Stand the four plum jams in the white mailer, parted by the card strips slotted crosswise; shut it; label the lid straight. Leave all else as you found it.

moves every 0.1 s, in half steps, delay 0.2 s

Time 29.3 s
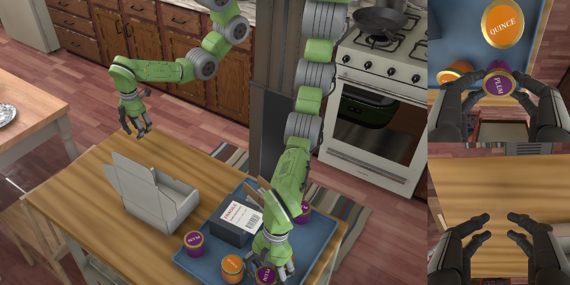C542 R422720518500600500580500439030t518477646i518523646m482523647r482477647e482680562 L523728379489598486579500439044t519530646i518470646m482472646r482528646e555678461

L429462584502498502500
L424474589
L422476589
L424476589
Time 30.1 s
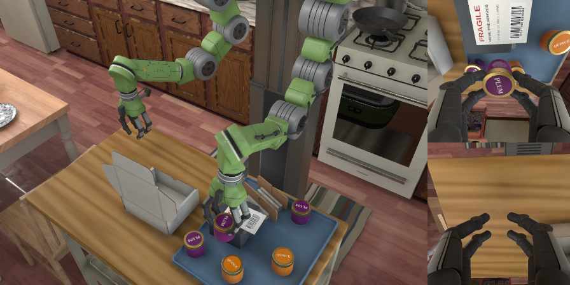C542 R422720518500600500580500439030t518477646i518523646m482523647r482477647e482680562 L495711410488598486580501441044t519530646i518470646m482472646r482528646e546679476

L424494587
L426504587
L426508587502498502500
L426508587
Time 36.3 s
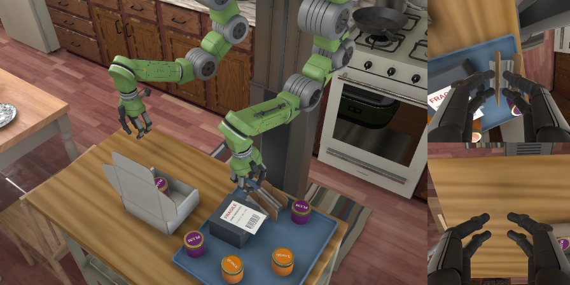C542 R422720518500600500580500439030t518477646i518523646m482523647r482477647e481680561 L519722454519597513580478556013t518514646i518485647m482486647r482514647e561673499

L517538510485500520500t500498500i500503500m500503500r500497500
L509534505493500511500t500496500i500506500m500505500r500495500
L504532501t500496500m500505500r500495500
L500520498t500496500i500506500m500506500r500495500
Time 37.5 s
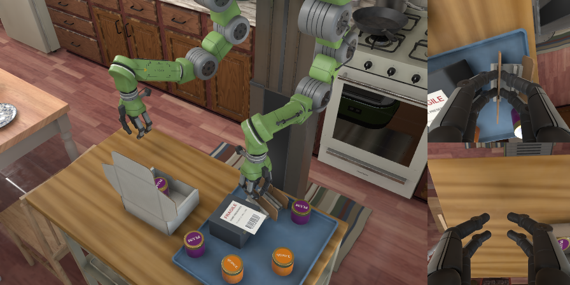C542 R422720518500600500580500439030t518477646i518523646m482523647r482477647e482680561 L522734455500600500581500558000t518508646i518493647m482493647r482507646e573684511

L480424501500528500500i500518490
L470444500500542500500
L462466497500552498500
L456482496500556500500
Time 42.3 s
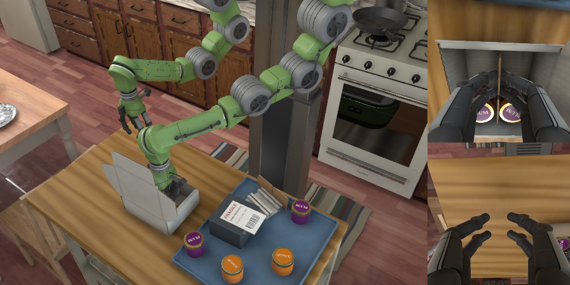C542 R422720518500600500580500439030t518477646i518523646m482523647r482477647e482679562 L452737452500600499444499417000t518509646i518492647m482492647r482508646e521664486

Lt500506500i500493500m500493500r500506500
Lt500506500i500493500m500493500r500506500
Lt500504500
hold
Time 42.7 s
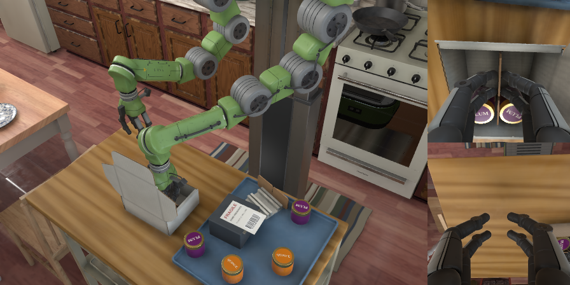C542 R422720518500600500580500439030t518477646i518523646m482523647r482477647e482679562 L452738451500600500444500417006t518512646i518490647m482490647r482511646e521664486

L502496500
L502484500
L506468499t500503500i500497500m500497500r500503500
L523450493500492502500t500509500i500491500m500492500r500509500
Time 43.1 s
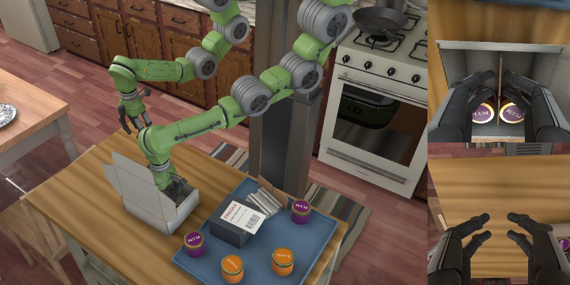C542 R422720518500600500580500439030t518477646i518523646m482523647r482477647e482679562 L452737451500600500444499417015t518516646i518484647m482484647r482515646e521664486

L544442483499482504500t500514500i500486500m500487500r500514500
L575452469501468506500t500517500i500483500m500483500r500517500
R504498501500500500500 L596472456501456510500t500515500i500484500m500483500r500516500
L597486438501448510500r500511500
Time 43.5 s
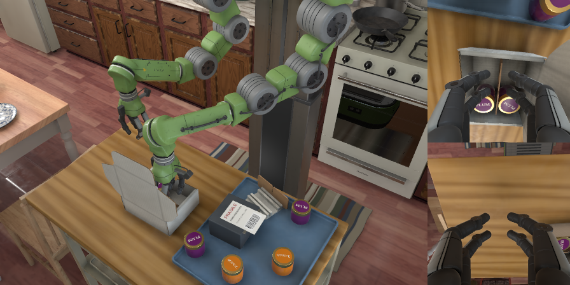C542 R422720518500600500580500439030t518477646i518523646m482523647r482477647e482679562 L457727449497600499451498413036t518526646i518475647m482475647r482525646e526663486

L581490420503448510500m500494500e549510482
L549490401503448510500e519494462
L522490392503450510500
L503490396505452509500
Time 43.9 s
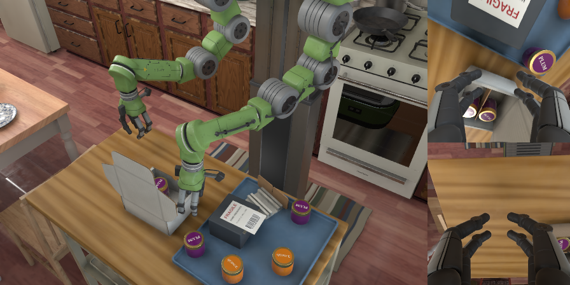C542 R422720518500600500580500439030t518477646i518523646m482523647r482477647e482679562 L475724435490599498485497401060t518538646i518462647m482462647r482538647e540668486

L496492409503458508500
L496494437501472506500
L498494466499484504500
hold
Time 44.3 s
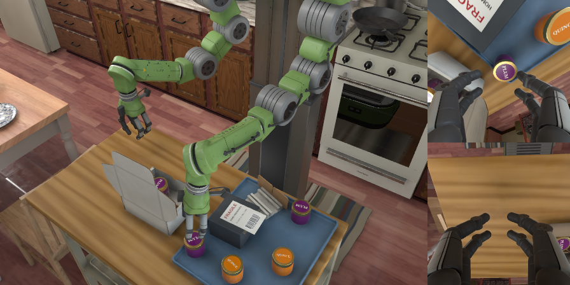C542 R422720518500600500580500439030t518477646i518523646m482523647r482477647e482679562 L475723414484599497517500401061t518539646i518462647m482461647r482539647e538665474

L502498500500498502500
hold
hold
hold
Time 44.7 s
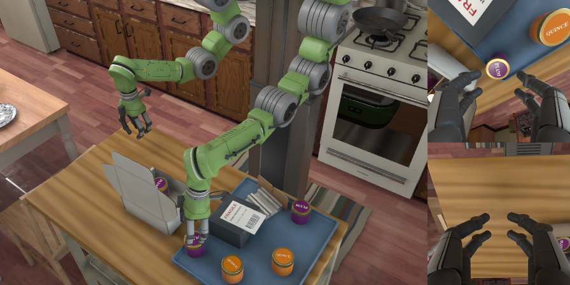C542 R422720518500600500580500439030t518477646i518523646m482523647r482477647e482679562 L475722411483598497522500402061t518539646i518462647m482461647r482539647e537664471

R502498500
hold
L502498502
hold
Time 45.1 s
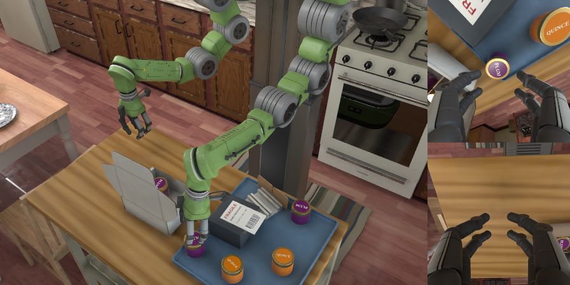C542 R422720518500600500580500439030t518477646i518523646m482523647r482477647e482679562 L475722411483598497522500402061t518539646i518462647m482461647r482539647e537664471

hold
hold
L501534504
L503566506
L503570504
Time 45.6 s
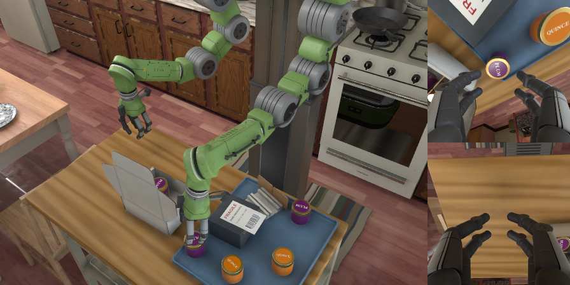C542 R422720518500600500580500439030t518477646i518523646m482523647r482477647e482679562 L474723411483598496522500402061t518539646i518462647m482461647r482539647e537664471

L502548502
L502526500
hold
hold
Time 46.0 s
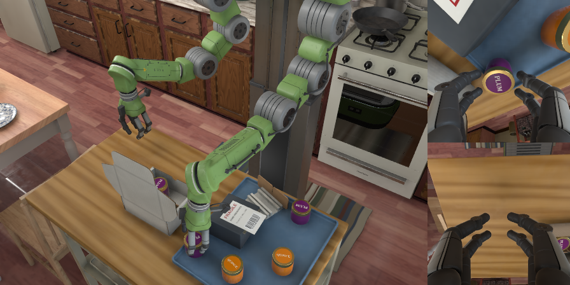C542 R422720518500600500580500439030t518477646i518523646m482523647r482477647e482679562 L475736412483599497522501402061t518539646i518462647m482461647r482539647e537668471

Lt500497500i500503500m500503500r500497500
Lt500492500i500508500m500508500r500492500
Lt500488500i500512500m500512500r500488500
Lt500488500i500512500m500512500r500488500
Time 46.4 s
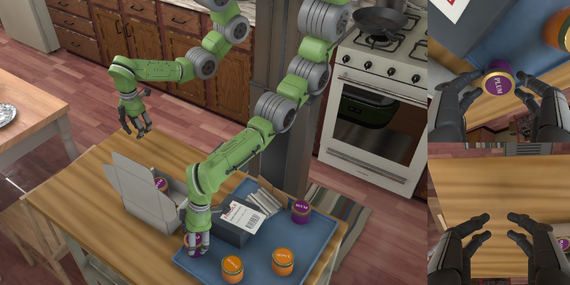C542 R422720518500600500580500439030t518477646i518523646m482523647r482477647e482679562 L475736412483598497522500402058t518537646i518463647m482462647r482537647e537669471

Lt500498499i500504499m500504499r500496499
Lt500492497i500515496m500511496r500490497
Lt500485495i500524492m500521493r500481494
L502498502t500483495i500525492m500522493r500478493
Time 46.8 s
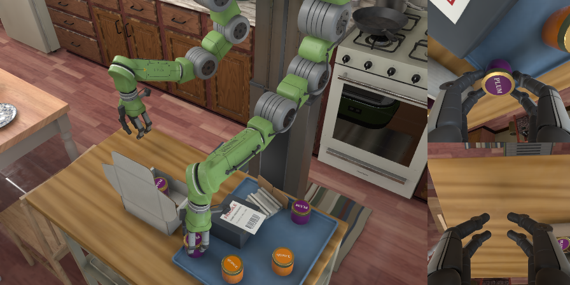C542 R422720518500600500580500439030t518477646i518523646m482523647r482477647e482679562 L475736412483598497522500402047t518531647i518468647m482470647r482529647e537669471

L502492502t500483495m500520494
L502462502r500480494
L501430506
L501414522498490500500
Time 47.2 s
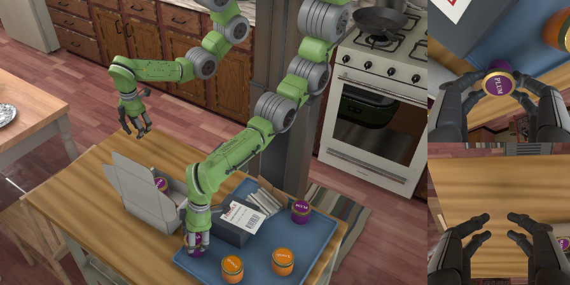C542 R422720518500600500580500439030t518477646i518523646m482523647r482477647e482679562 L475736412483599497522500402045t519531646i518470646m482473646r482528646e537669472

L503418543498480498500
L504438563501472496500
L502460577501468496500
L497478584501464496500
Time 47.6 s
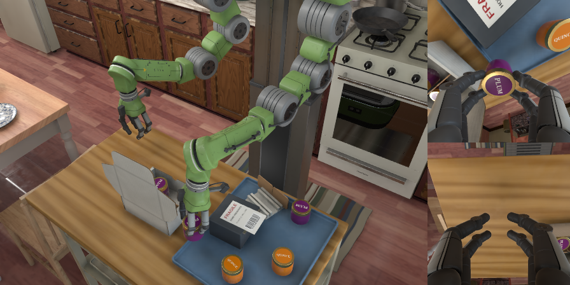C542 R422720518500600500580500439030t518477646i518523646m482523647r482477647e482679562 L475719417484598494531499405045t519530646i518470646m482473646r482528646e539666475

L487482585498464498500
L466488574498464498500e488500533
L446490560498464498500e465488518
L426492539498464500500
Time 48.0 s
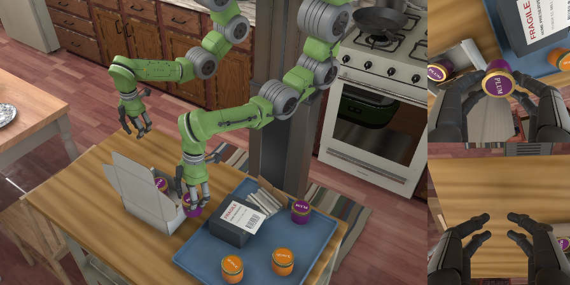C542 R422720518500600500580500439030t518477646i518523646m482523647r482477647e482679562 L473715434488599489553497416045t519530646i518470646m482473646r482528646e541669486

L420496524498464500500
L423496516498466500500
L434494514498472502500
L457494509498480502500
